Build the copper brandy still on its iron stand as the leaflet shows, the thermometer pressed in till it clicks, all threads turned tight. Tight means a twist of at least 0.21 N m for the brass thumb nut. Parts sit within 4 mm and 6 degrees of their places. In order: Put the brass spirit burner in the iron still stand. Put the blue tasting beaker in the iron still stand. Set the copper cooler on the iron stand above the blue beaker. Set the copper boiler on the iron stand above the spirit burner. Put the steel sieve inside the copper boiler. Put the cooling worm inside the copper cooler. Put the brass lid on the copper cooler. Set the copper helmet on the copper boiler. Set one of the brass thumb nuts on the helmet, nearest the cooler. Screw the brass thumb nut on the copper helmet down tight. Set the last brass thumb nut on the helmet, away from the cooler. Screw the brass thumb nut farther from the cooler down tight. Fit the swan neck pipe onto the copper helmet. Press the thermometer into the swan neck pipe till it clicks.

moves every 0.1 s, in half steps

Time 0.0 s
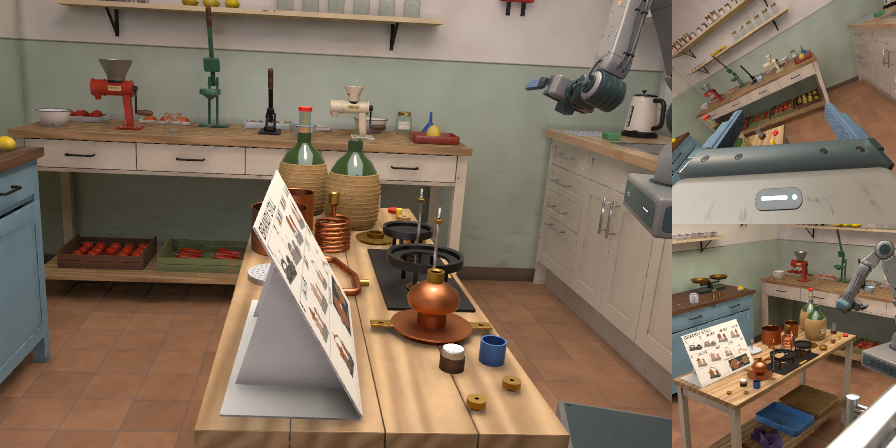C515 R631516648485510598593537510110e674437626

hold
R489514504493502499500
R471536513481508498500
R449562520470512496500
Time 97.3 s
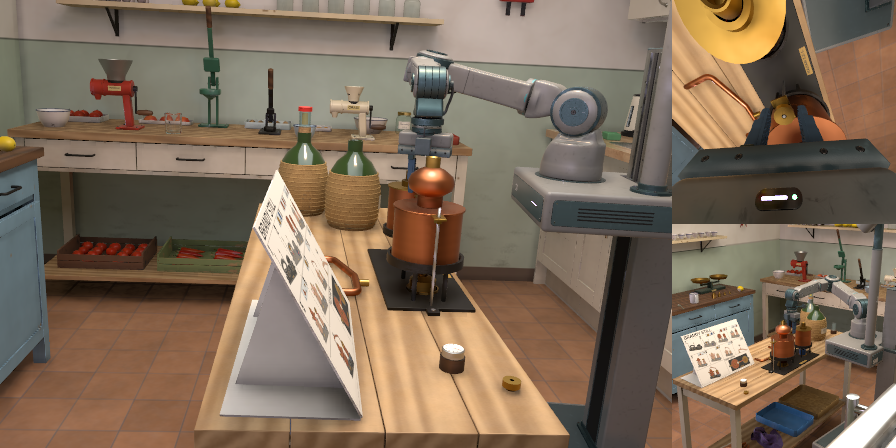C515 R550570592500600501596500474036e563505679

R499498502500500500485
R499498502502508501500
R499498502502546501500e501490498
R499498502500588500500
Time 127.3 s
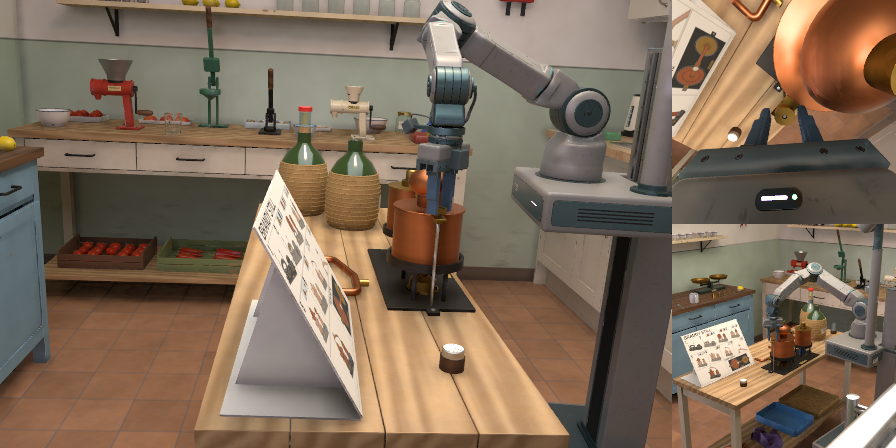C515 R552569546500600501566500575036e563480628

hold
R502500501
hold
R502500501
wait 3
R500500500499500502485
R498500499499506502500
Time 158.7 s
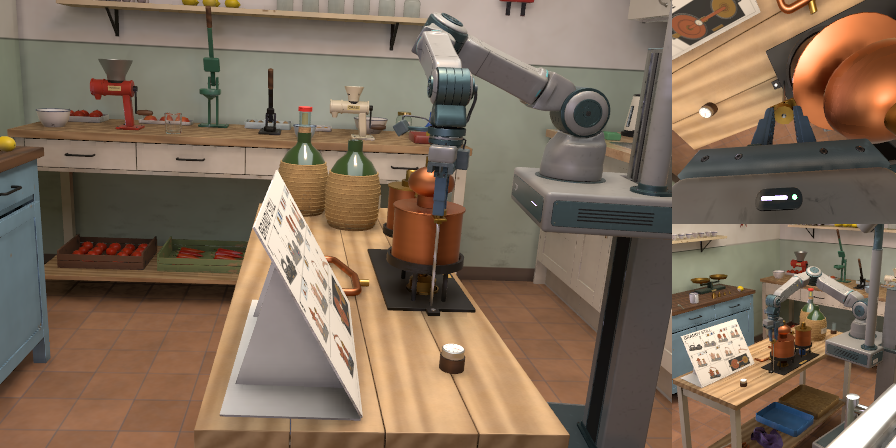C515 R552569546500600500527500596025e559487631

hold
R499500502500512500500
R499500502500524500500
R499500502500528500500
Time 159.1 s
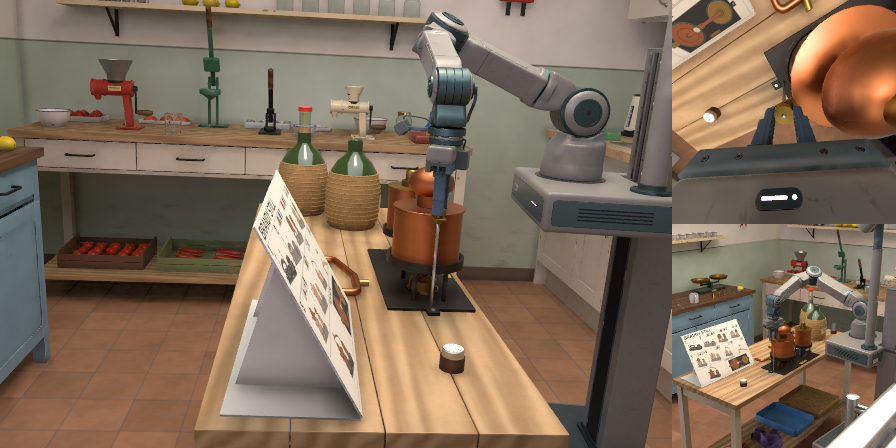C515 R552569546499600500536500593025e560486630

R499500502500530500500
R499500502500530500500
R499500502500530500500e501496498
R499500502500530500500
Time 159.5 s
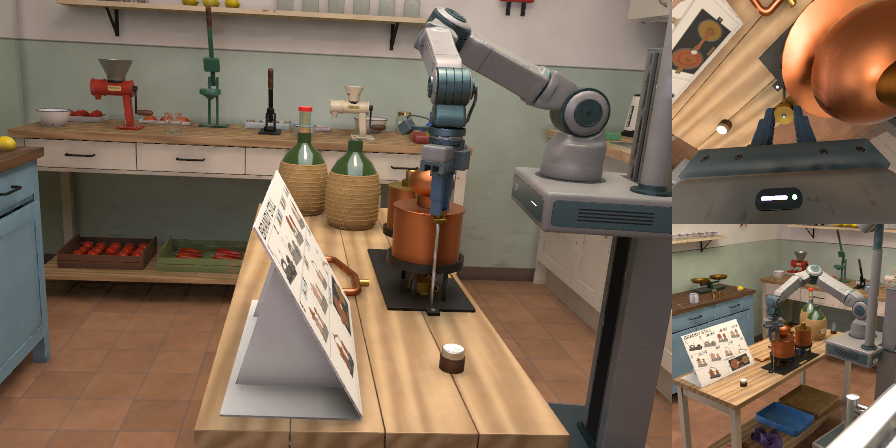C515 R552569546500600500555500583025e561484630

R499500502500528500500
R500500500500498500500
R500500500500488500500
hold
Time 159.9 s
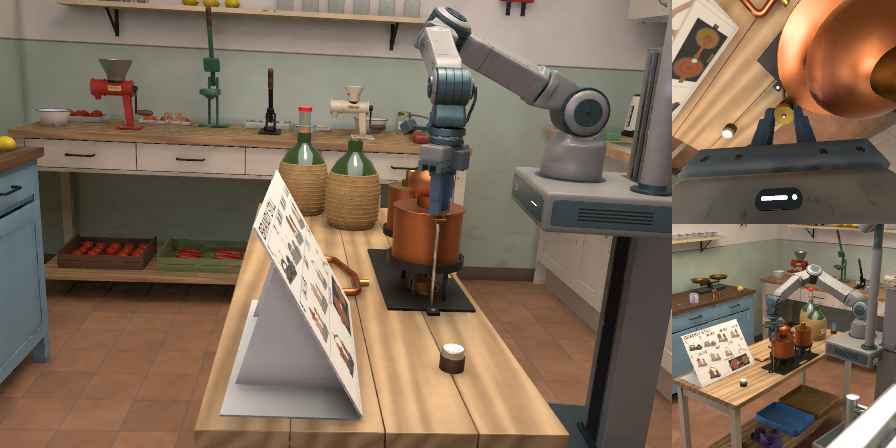C515 R552569546500600500560500580025e561483630

hold
hold
R499500502500508500500
R499500502500516500500
R499500502500516500500
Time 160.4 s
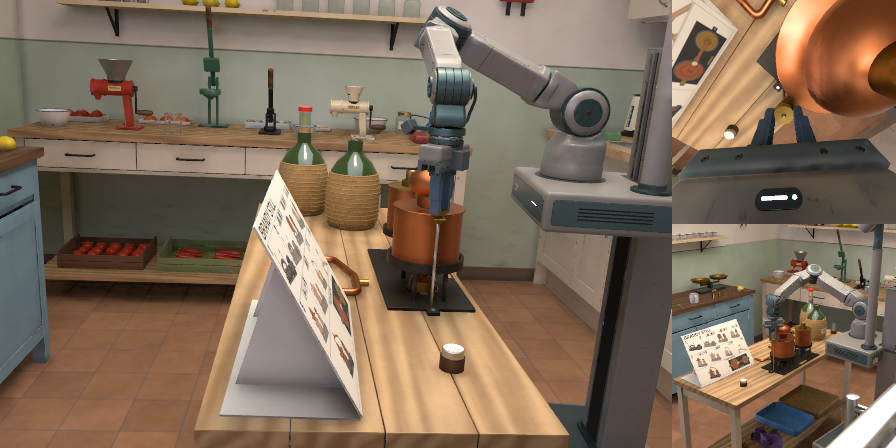C515 R552569546500600500563500577025e561483629

hold
hold
R500500500500502500511
hold
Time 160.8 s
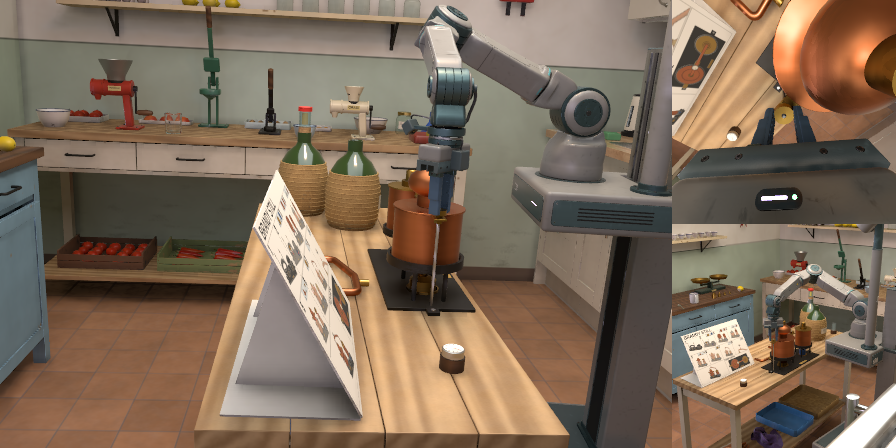C515 R552569547500600500566500576036e561483629

hold
hold
hold
hold
R500472500
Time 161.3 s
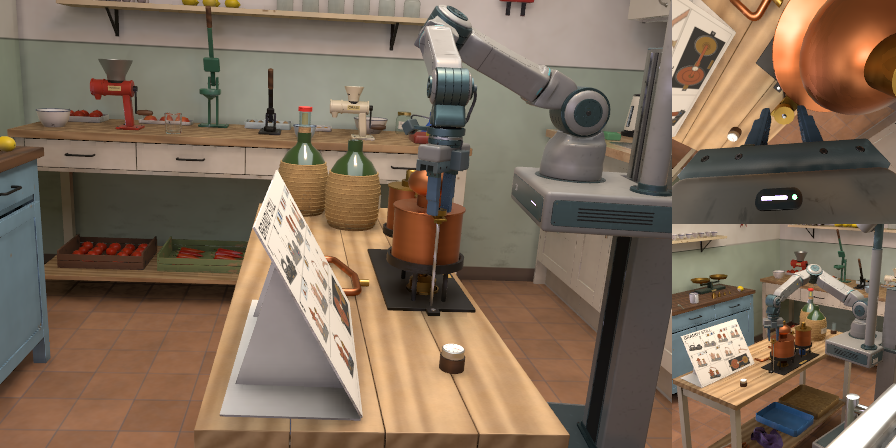C515 R552569547500600500566500575036e561483629

R500440500e511476509
R502408501e518462512
R500388503e527452512
R499378502e529450509
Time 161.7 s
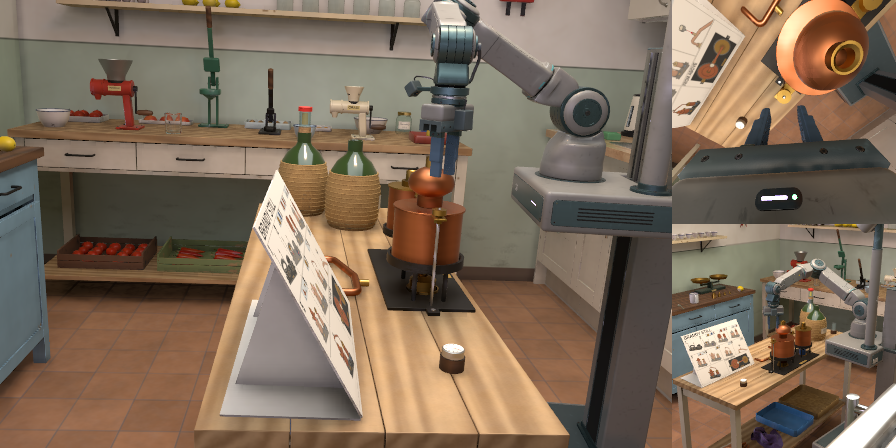C515 R552548547500600500566500575036e565475632

R500382500500500500504e527456504
R500406500e523468501
R500434500e516478500
R500466500
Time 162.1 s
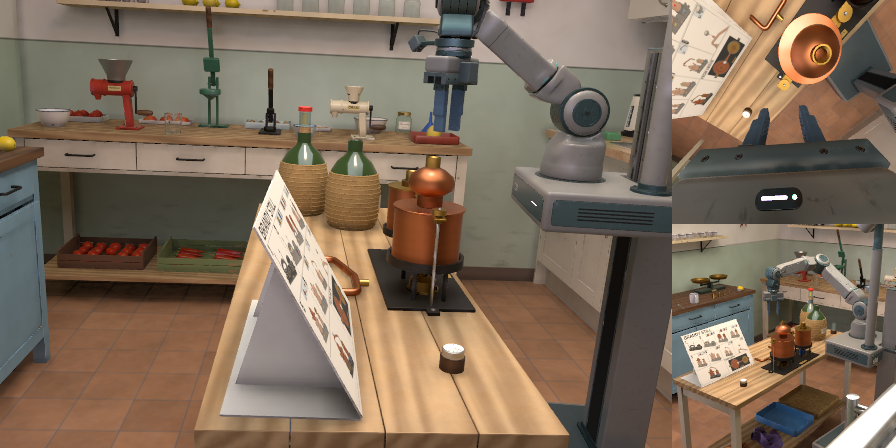C515 R552529546499600500566501575040e570467633

hold
hold
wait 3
R497500500
R491500498498500506500
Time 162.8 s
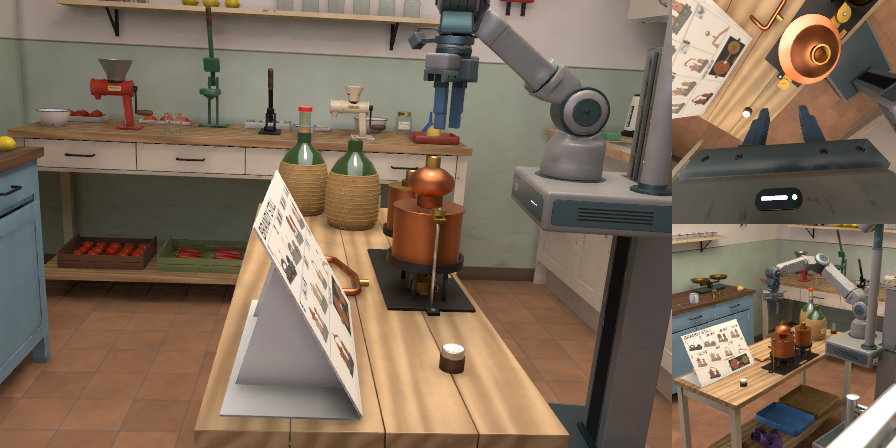C515 R552529546500600500566500575040e571467632

R481500495494500511500
R471500494490500515500
R460500492488498521500e513484513
R451498490484498526500e517478514
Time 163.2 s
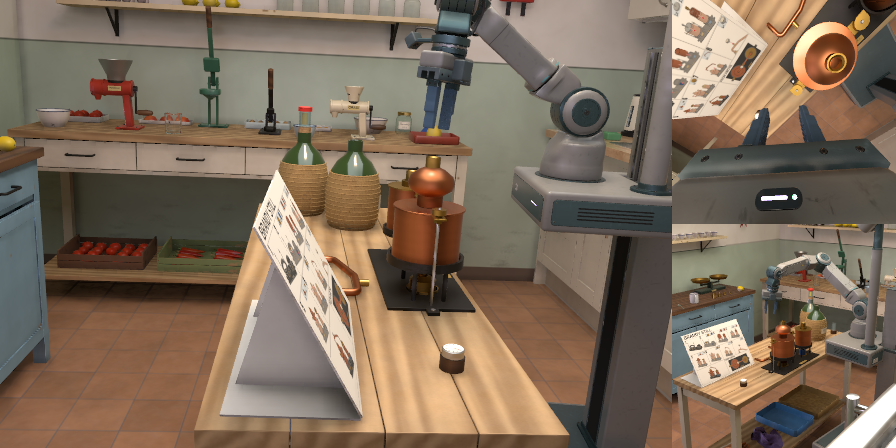C515 R545529545488599494565513575040e572465634

R445492488481496529500e519478518
R438486490480492533500e521476522
R435480488479488537500e523472522
R436474489478486539500e528470523
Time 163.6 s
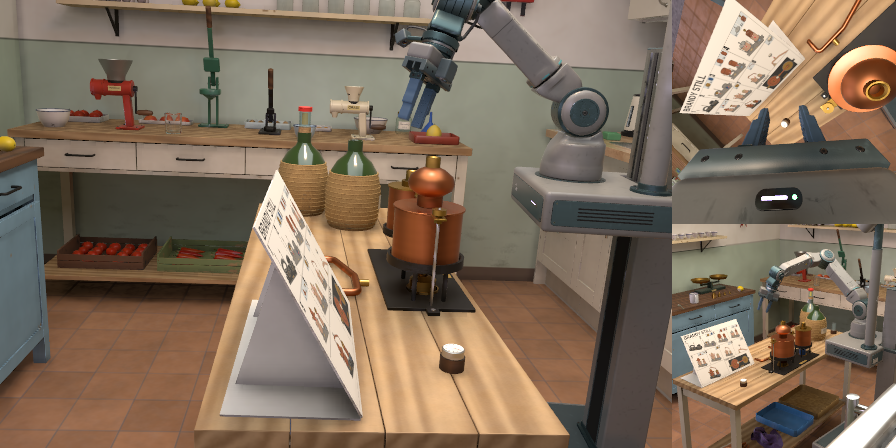C515 R532527543466592479554538575040e576459639

R441468490478482542500e532468524
R448464491480476543500e534468525
R461462491482470540500e538466523
R466476506480474533500e538470526
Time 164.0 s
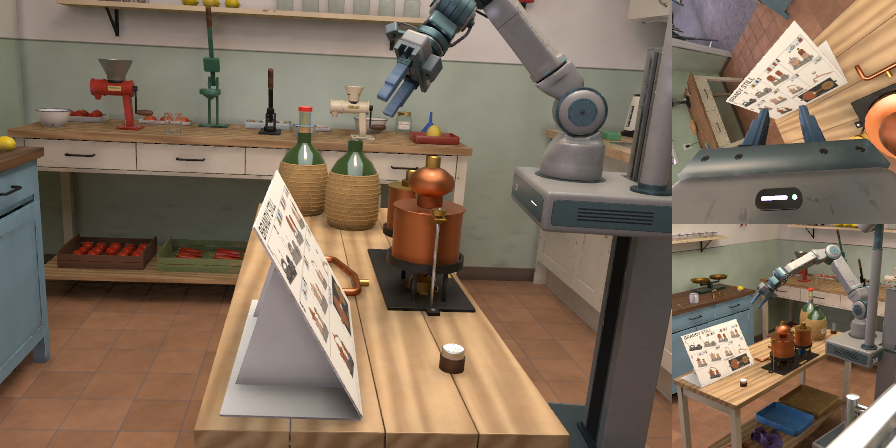C515 R521519540446573458526561575040e584452644

R464506538476486519500e532478534
R470520545477480512500e522488536
R489516529484464516500e513494534
R516514518492450516500e507500532
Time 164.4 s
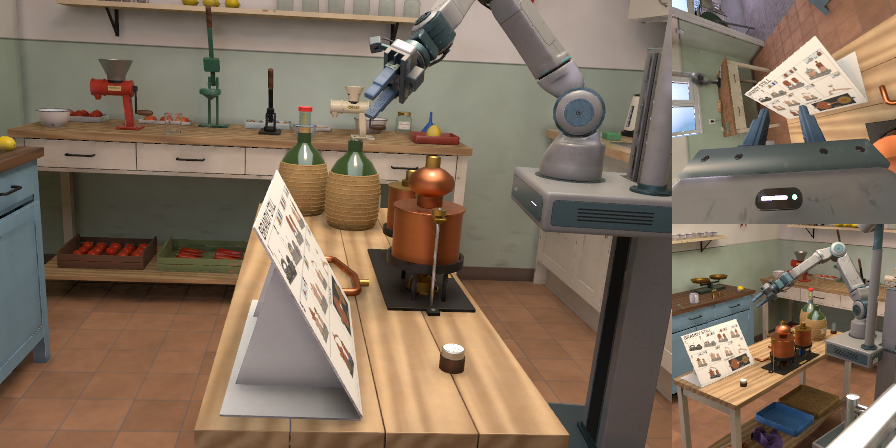C515 R515521548447558439503574567040e589449651

R526518522499442520500e504502532
R504510529508438535500e496510527
R482508537515434548500e487516523
R474510544517436555500e485518519
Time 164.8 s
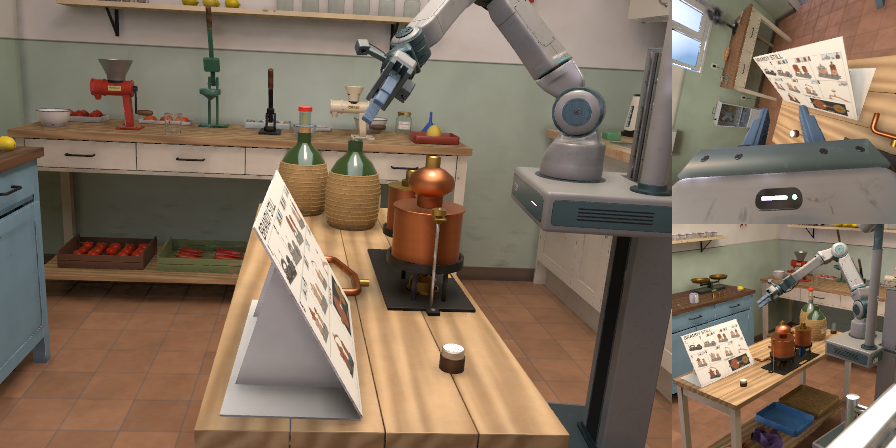C515 R517524554466552421455565562040e588451657

R479514550517438555500e483518517
R488518555515440551500e485518519
R493524559513444547500e486518517
R497526560512450541500e487516515
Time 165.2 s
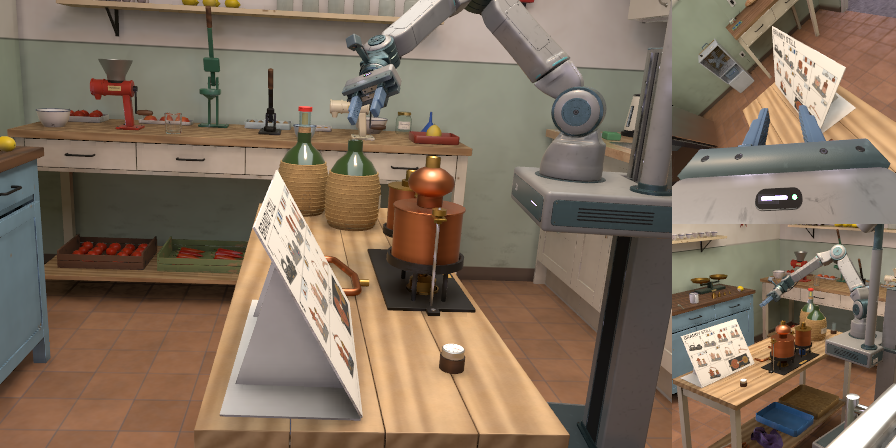C515 R514528566483552416413532537040e585455661

R503526559511454537500e490514515
R505524556509458530500e491514511
R505522551508464525500e492512509
R507520542508470519500e494510508
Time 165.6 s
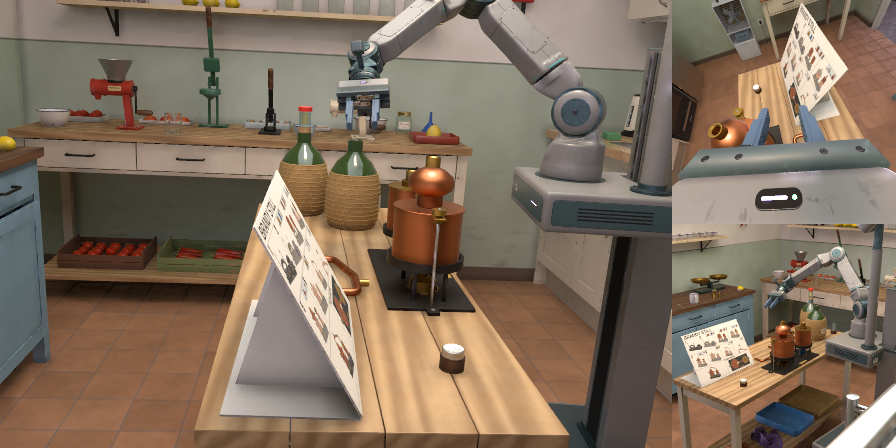C515 R514534578497555417401508508040e583458664

R508516535504476514500e495508506
R504512527502484510500e496504505
R503506515502490507500
R502502507
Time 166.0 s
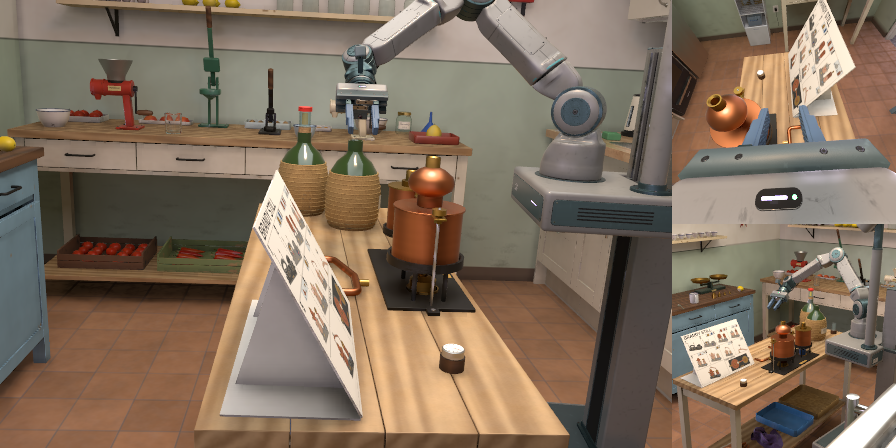C515 R516536584504558418400499495040e582459665

hold
R500500500
hold
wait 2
R500528500
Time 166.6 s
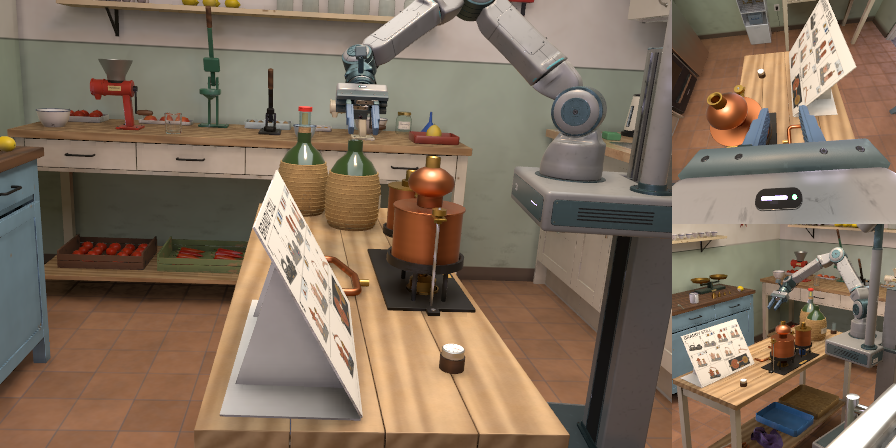C515 R516537584504558419400499495040e582459665

R500560500
R500594500
R500616500
R500628500
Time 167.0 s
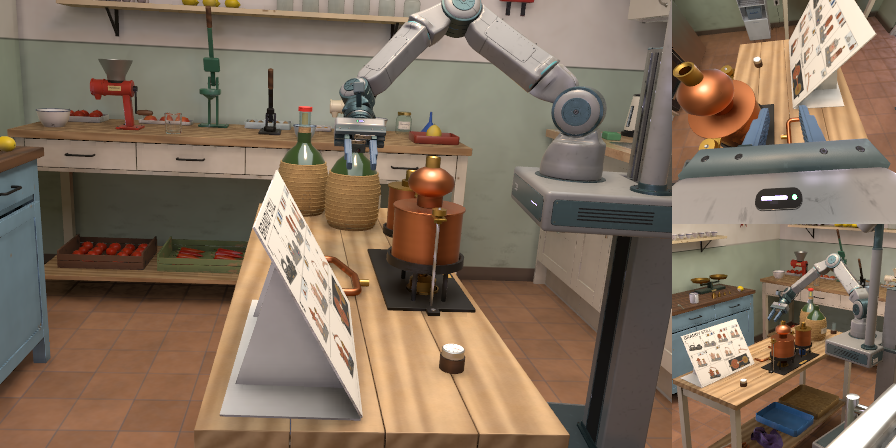C515 R516559584504558418400499494040e574469667

R499630502
R500630500
R500630500e457600514
R500628500
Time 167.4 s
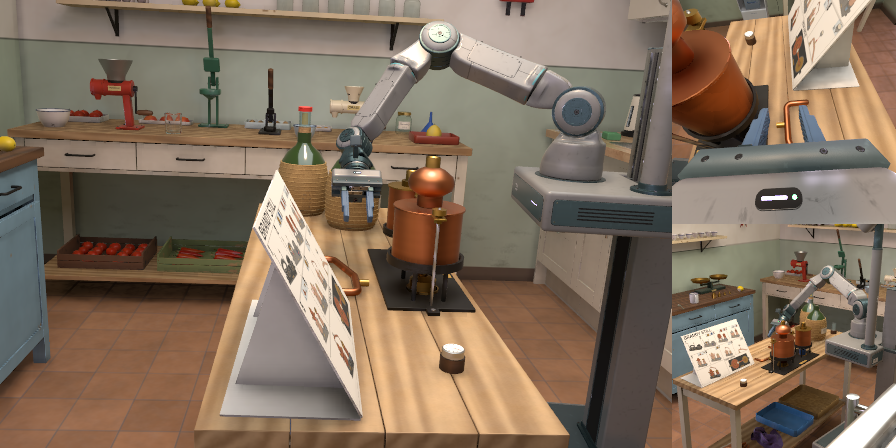C515 R516587584504558418400499494040e564489670

R499622502
R500598500
R500568500
R500532500
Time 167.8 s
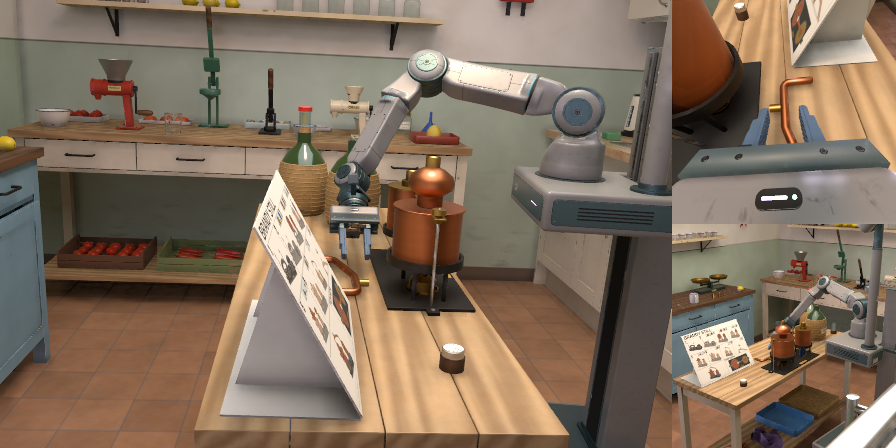C515 R516606584504558418400499494040e559507670

hold
R500500500
hold
R501502498
R502518491
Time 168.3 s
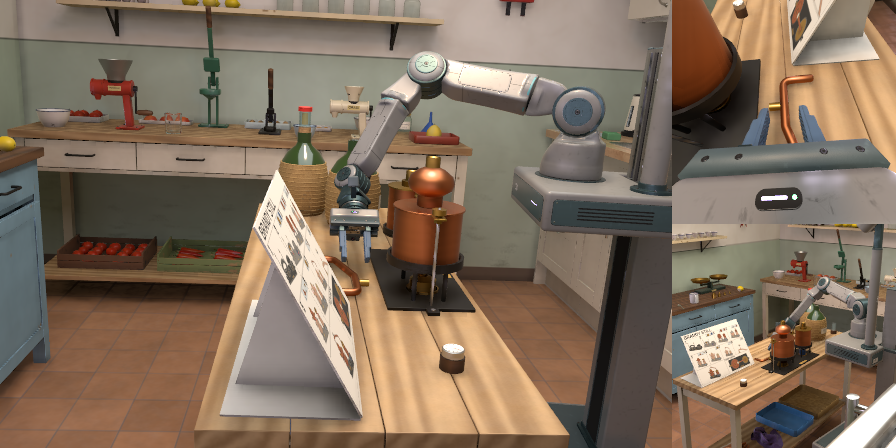C515 R516607584504558419400499494040e559508670

R502538481
R501544480
R500538484
R501522493
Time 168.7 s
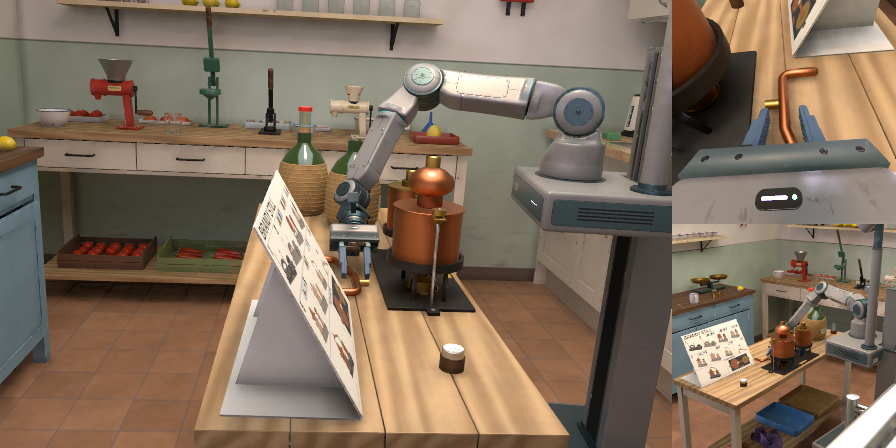C515 R516616580504558419400499494040e557515667

hold
hold
R500498500500500500460
hold
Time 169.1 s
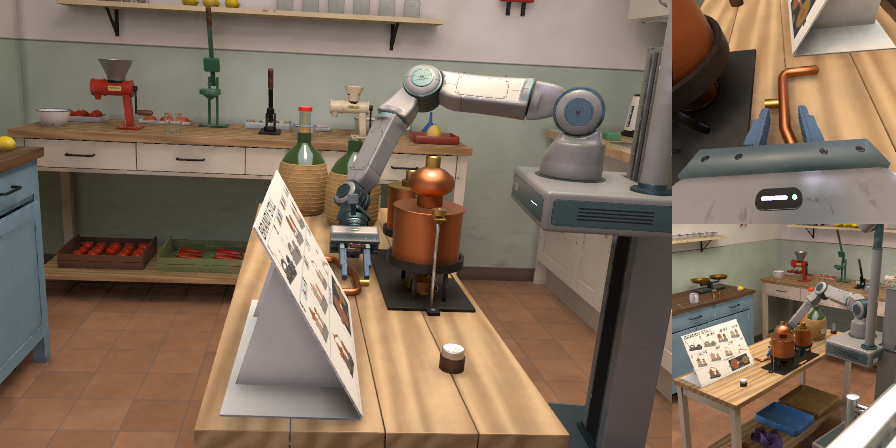C515 R516616580504558419400499494023e556516667

hold
hold
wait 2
R500476503
R502450510501500496500
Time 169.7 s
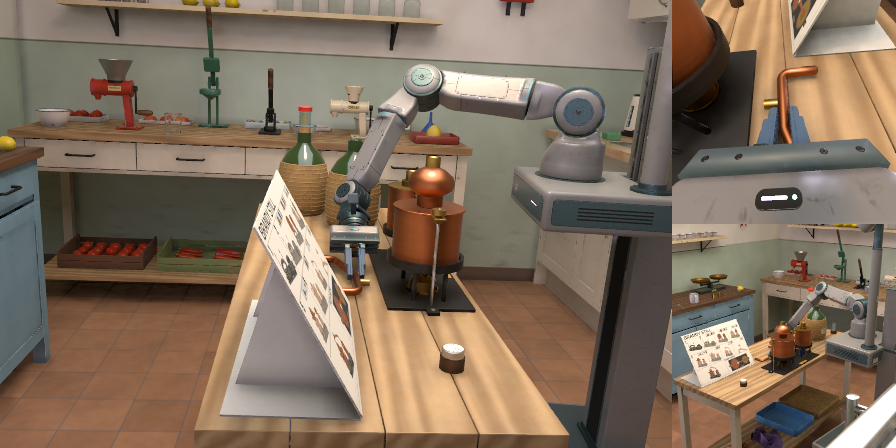C515 R516614580504558419400499494015e557515667

R505422525501500486500
R507404542501500477500
R509396555501500467500
R516396560502498460500e524424502
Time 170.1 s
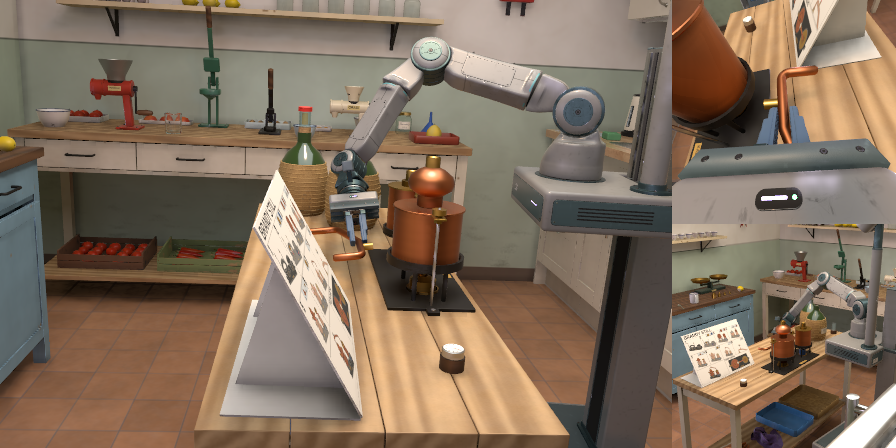C515 R517595589513557419401516495015e560497668

R520394558502498457500e526432500
R524392556503498453500e524440496
R527388549502500447500
R532386542502500444500
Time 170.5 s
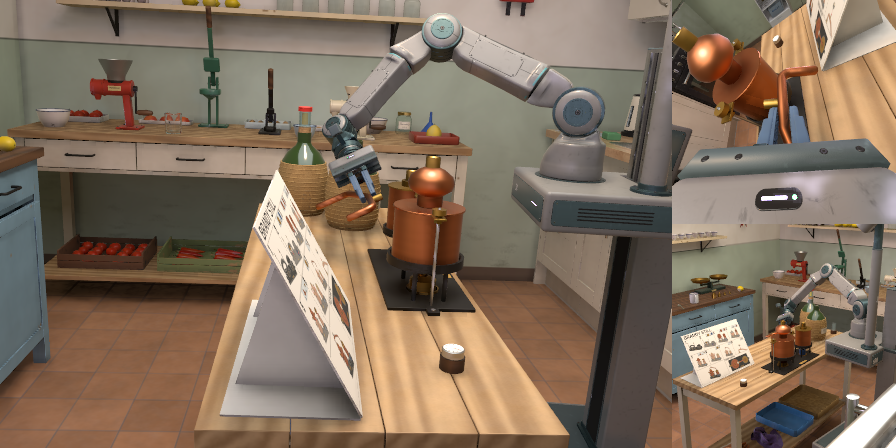C515 R522572600532551420413549496015e566483667

R540384530503498440500
R546382517501498436500
R552384496502500434500
R557388482502500434500
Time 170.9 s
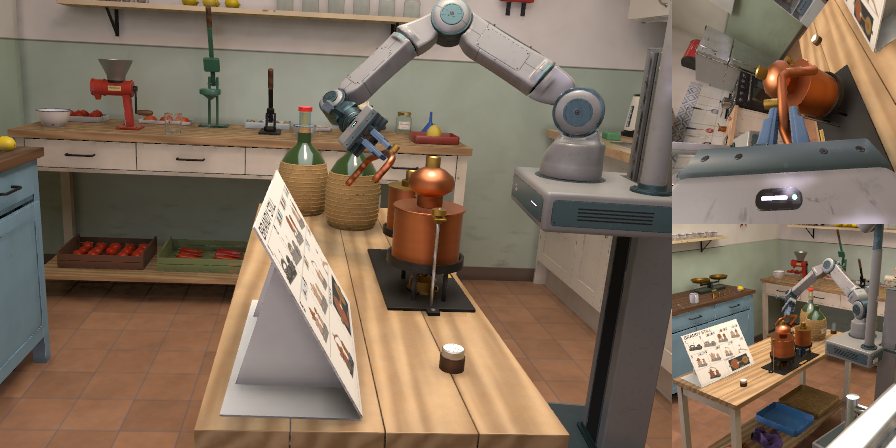C515 R532547604551533420443582498015e570474665

R562396463502498434500
R561408452503498437500e516470484
R555434449502498447500
R544462456502500460500
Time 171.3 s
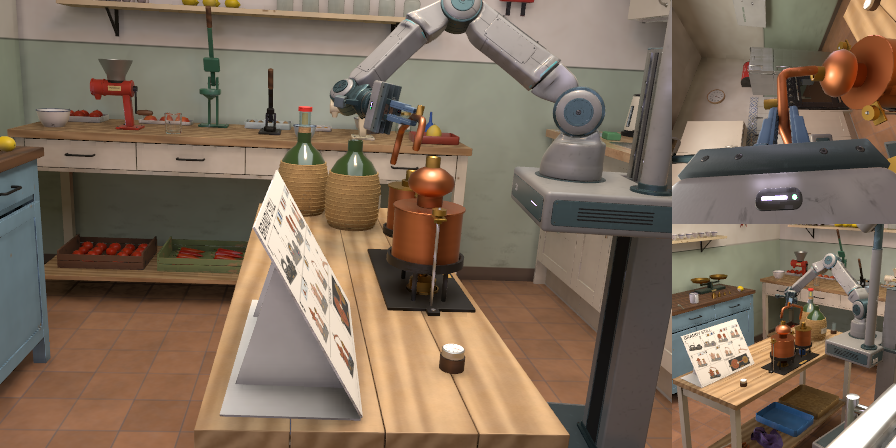C515 R545528594561509421485599500015e574467661

R529492465500500474500
R516510477500500484500
R508512491
hold
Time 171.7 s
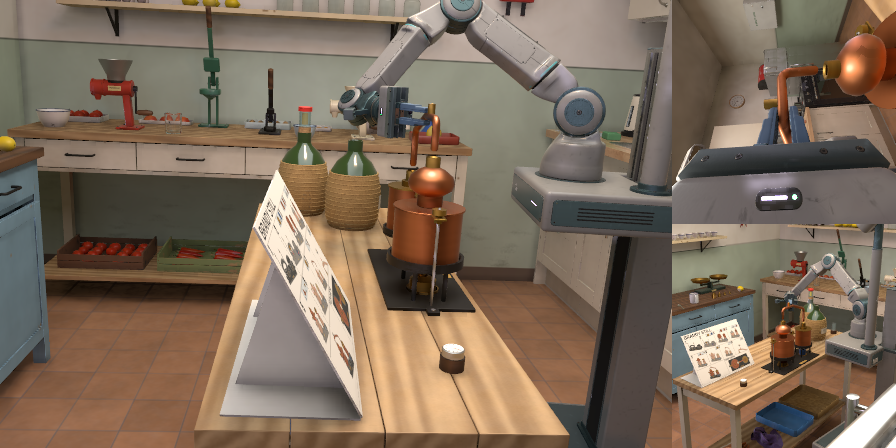C515 R549528589561500421499600500015e573468659

R502500501500500500500
R500500500
hold
R500502500
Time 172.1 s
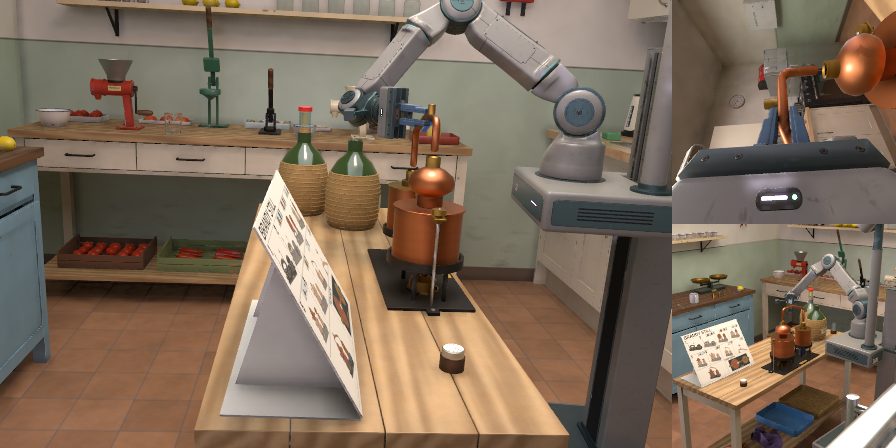C515 R549528589561500421499600500015e573468659

R500506503
R500516503
R500524503
R500526500
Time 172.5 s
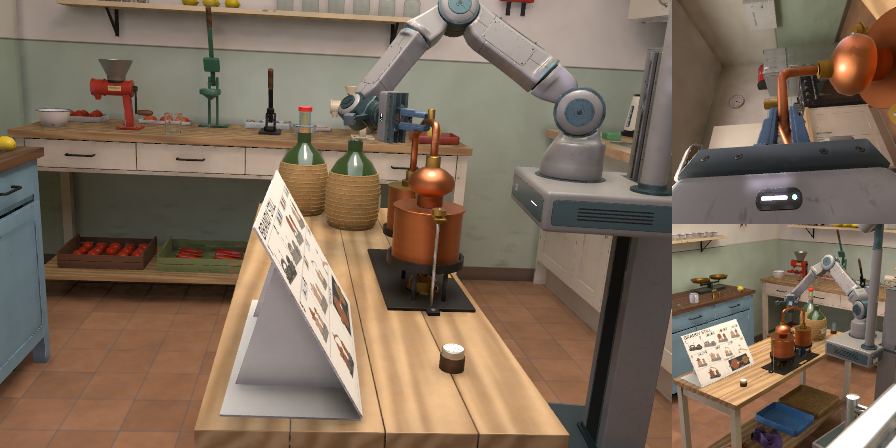C515 R549531589561500421499600500015e571470660

R500522500502500501500
R500518500
R500514500
hold
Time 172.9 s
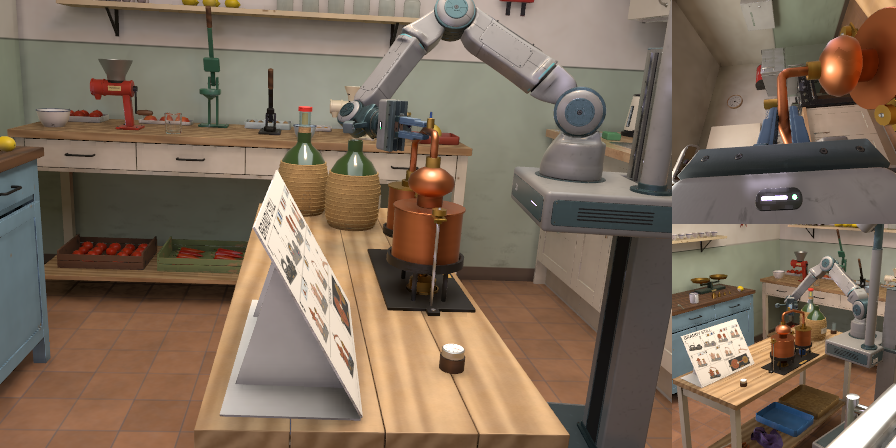C515 R549535589561501421499600500015e570472660

hold
hold
R500498500500500500515
hold
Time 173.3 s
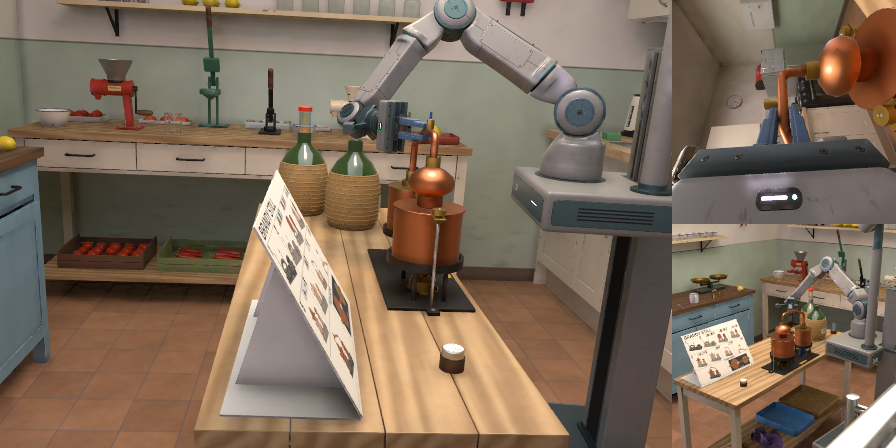C515 R549535589561501421499600500029e570472660

hold
hold
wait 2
R485500521
R470500540
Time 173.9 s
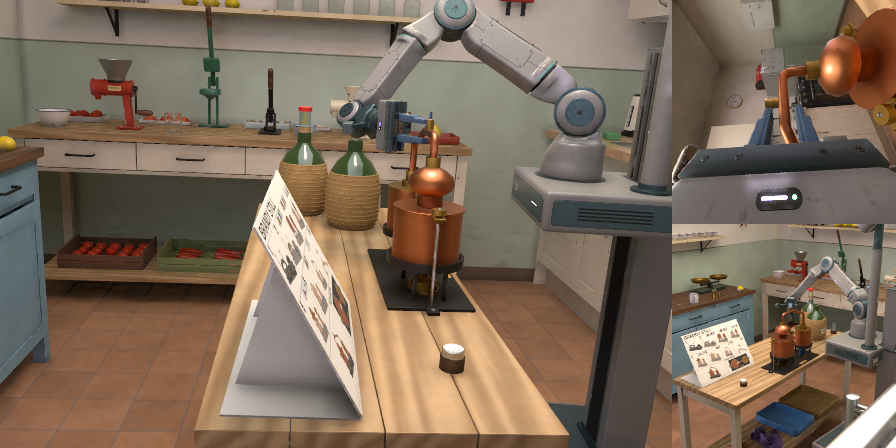C515 R548535591561501421498600500030e569473660

R462498549
R464496543
R475492518502500504500
R483490486502498510500
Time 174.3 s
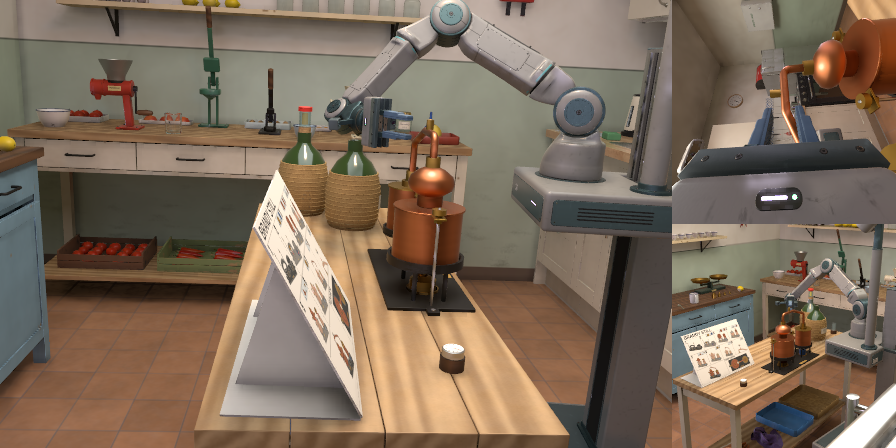C515 R541534599561502421497600501030e568475663

R485500449505496519500
R483516424505494528500
R481532404508494535500
R481544391508494540500e484508438
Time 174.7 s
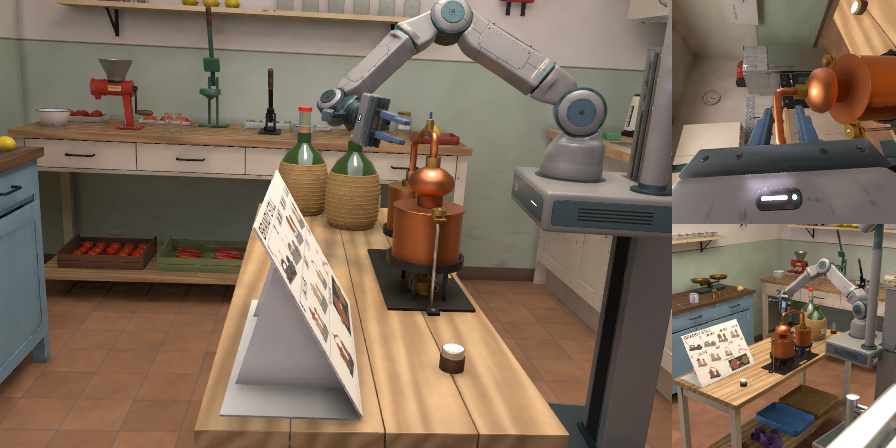C515 R537537584562517424478597504030e566475653

R486552388508492540500e485512436
R490556390508492540531
R494560391507492542500
R497562391506494544500
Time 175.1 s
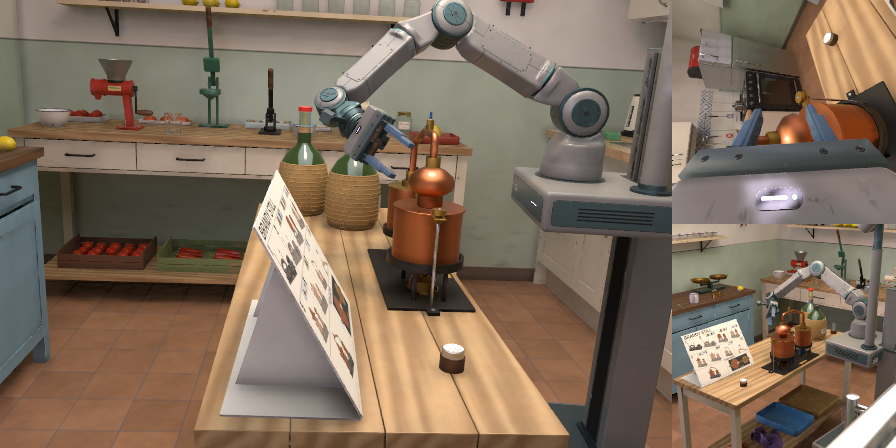C515 R534549560559540430449586507061e563478638

R501562392504494542500
R504564394504494542500
R510566397504494542500
R514566398504494542500
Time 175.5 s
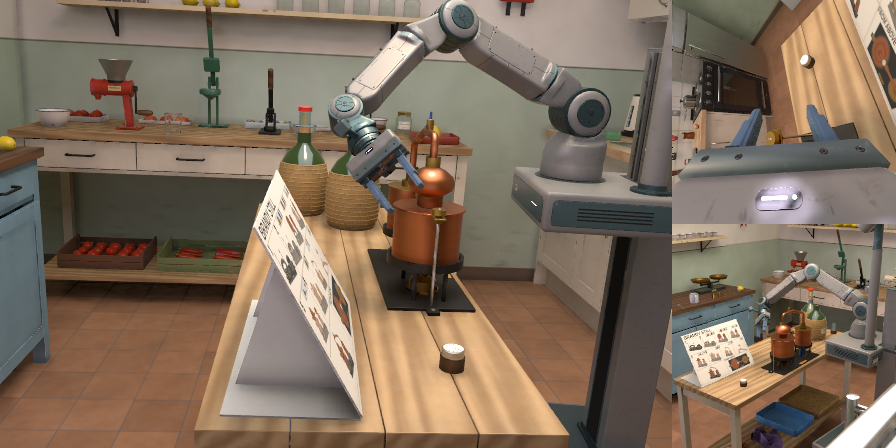C515 R535563536547559434425566506061e564480622

R519566399504492542500
R522566401502492541500
R525568401501494540500
R528568404501494540500e515524432
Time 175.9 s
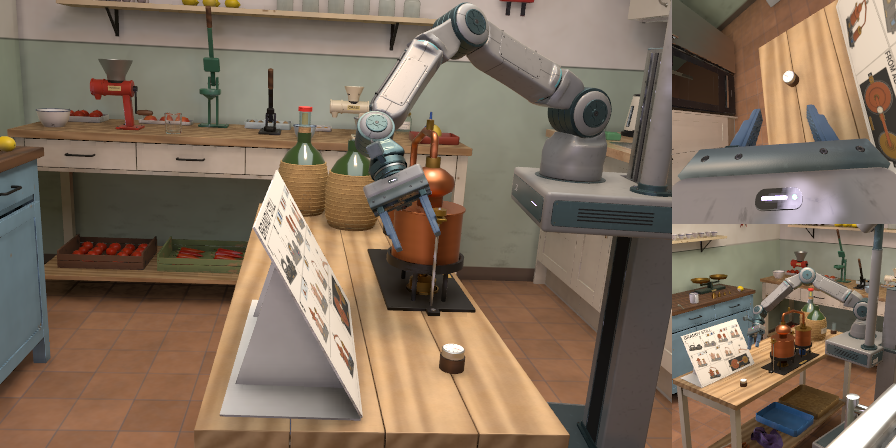C515 R539577514531572438408540501061e566484606

R534568406501494540500e518526432
R537568408501494540500
R539570413499494538500
R535568420498496534500
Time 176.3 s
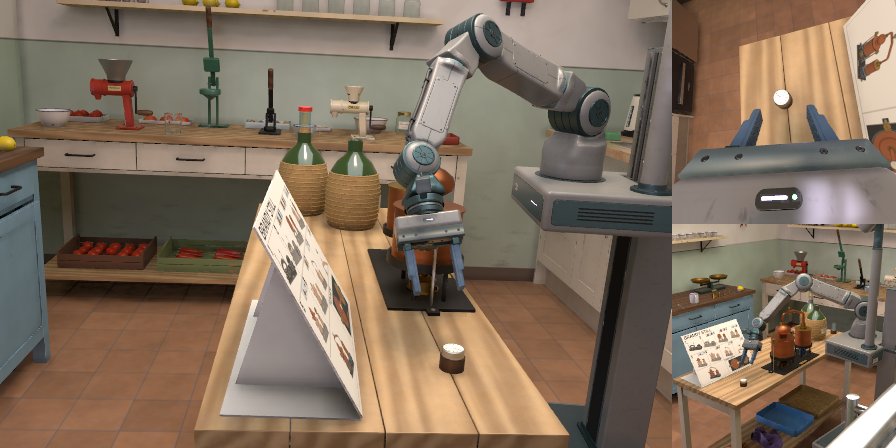C515 R547592494512578439401512496061e571491590

R527560445498498524500
R520546467500498516500
R507524485
hold
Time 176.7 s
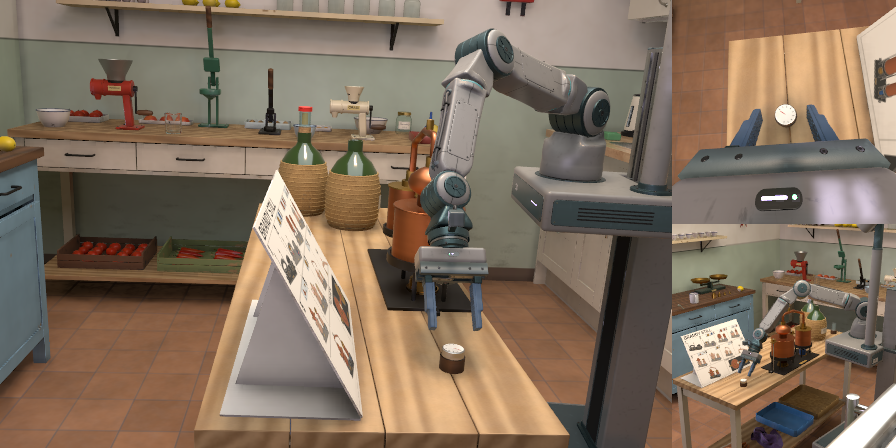C515 R551602485503579439400499494061e574497582

hold
hold
R501518496
R502536491
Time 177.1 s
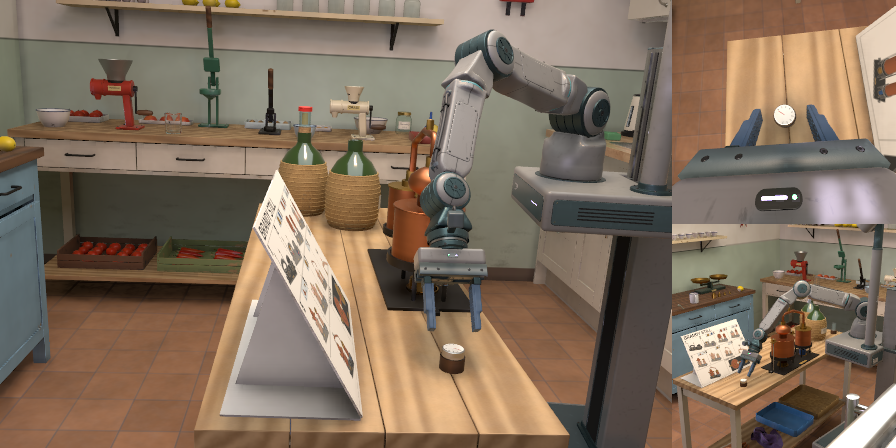C515 R551603485503579439400499494061e574498581

R503542490
R502534488499500502500
R499520494
hold
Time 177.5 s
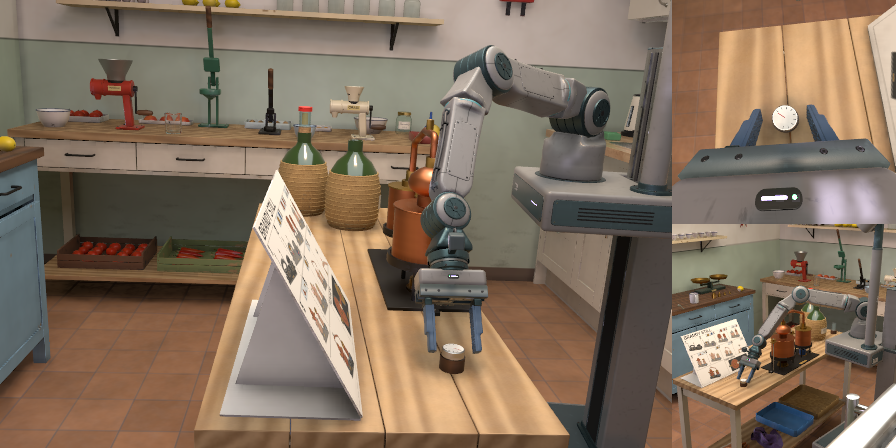C515 R551611483503579439400499494061e574505579

hold
R500498500500500500460
R500500500500500500460
R500500500500500500460
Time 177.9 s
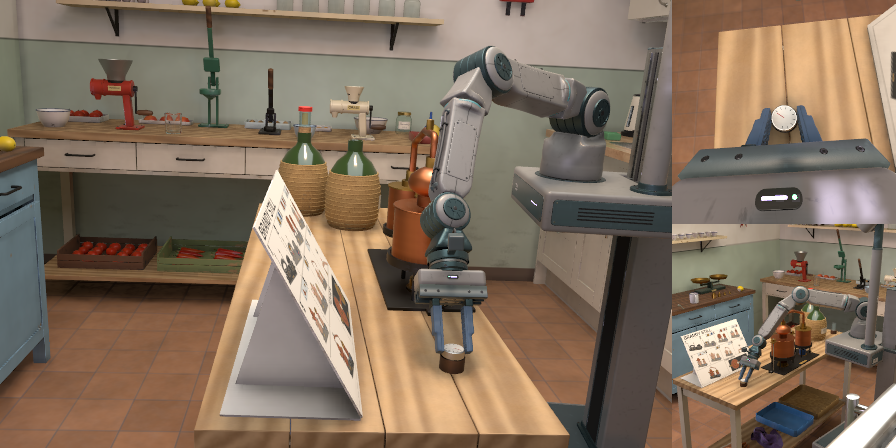C515 R551610482503579438400499494034e574505579

R502500501500500500490
R502500501500500500490
R500500500500500500490
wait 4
R499474502
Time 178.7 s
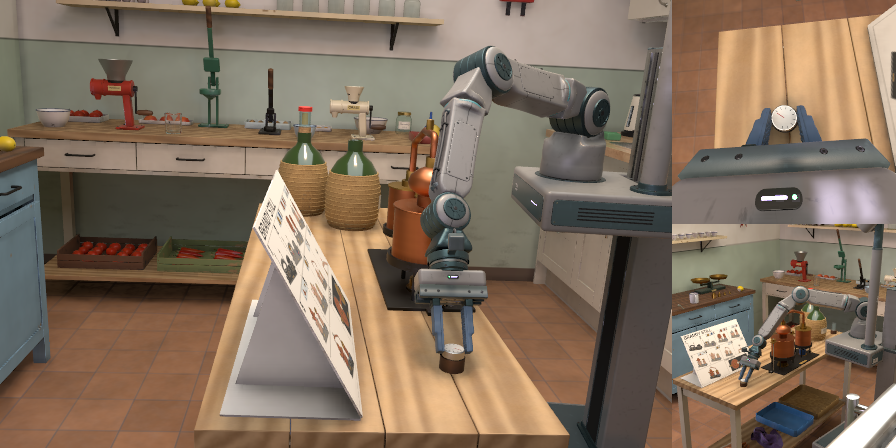C515 R551610483503579438400499494034e574505579

R498448506
R488426524500502500500
R479418545500504500500
R471410564500504500500
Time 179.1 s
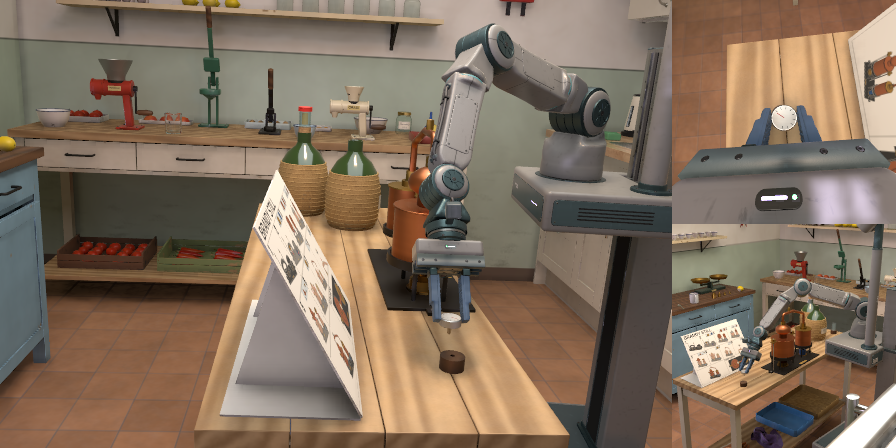C515 R549596487501579438400498496034e574492584

R469408575501504498500
R468408583501506498500
R468410585500506500500
R473412589500506500500
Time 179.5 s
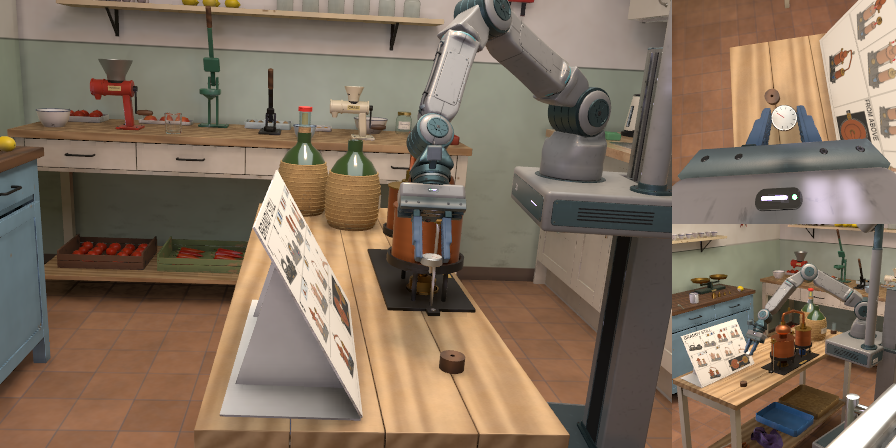C515 R542576505499579438400498500034e575473600

R477412590501506498500e519428583
R485412591501506498500e526430581
R486414595500506500500e537430577
R492416595500506500500
